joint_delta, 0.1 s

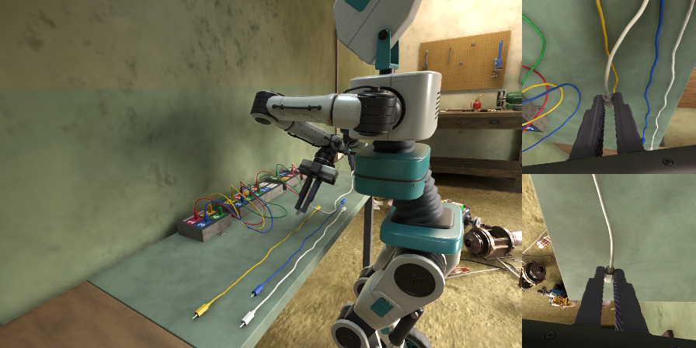R joints 99 78 -127 140 -126 99 -18, 277 -430 71, 3 -53 -85, 99 -8 8, 13. L joints 96 -1 -118 117 -91 101 31, 298 132 73, 19 60 -77, -97 2 -23, 13. Torso joints 331. Base. Camera -111 942 450, 55 -79 -27, -83 -56 -7

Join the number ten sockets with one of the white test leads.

R539579535503517457441487 L553461507498498466566487 B500500500
